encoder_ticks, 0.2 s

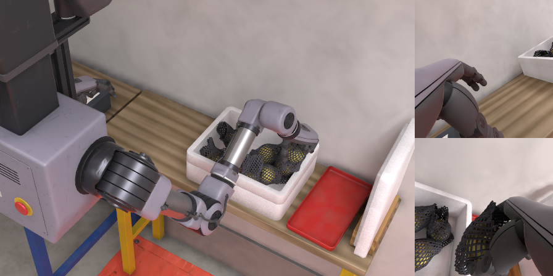R joints 31 8 91 -7 -88 21, 614 -363 202, 0 0 -100, 91 -42 0, 56, tips 14 9 124, 24 81 125, 5 79 125, -12 43 56, -28 40 50. L joints -7 20 130 35 -58 3, 479 240 193, 34 -33 -88, -88 21 -42, 82, tips 15 2 124, 25 -95 126, 5 -95 125, -11 -40 66, -27 -38 59. Torso joints 518. Base. Camera -552 -738 1376, 63 36 -69, 52 -85 3
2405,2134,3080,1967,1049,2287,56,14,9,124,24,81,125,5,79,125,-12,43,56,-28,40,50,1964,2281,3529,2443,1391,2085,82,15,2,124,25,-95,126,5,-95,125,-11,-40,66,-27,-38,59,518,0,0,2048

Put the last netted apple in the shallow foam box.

2406,2135,3079,1967,1049,2287,41,15,26,123,23,74,125,5,71,125,-12,43,56,-28,40,50,1964,2280,3529,2442,1391,2085,82,15,2,124,25,-95,125,5,-95,125,-11,-40,66,-27,-38,59,518,-5,6,2048
